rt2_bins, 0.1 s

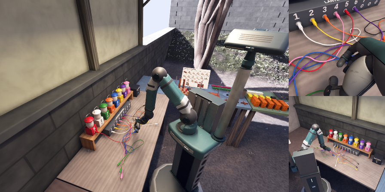R 282 -337 865, 48 15 -86, -25 -92 -30, 13, tips 17 27 106, 17 67 108, 7 44 74. Base. Camera 709 447 1752, -47 -72 -51, -84 54 2

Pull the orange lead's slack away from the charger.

0 117 108 132 124 128 120 219 128 128 128 128 128 128 128 128 128 128 128 128
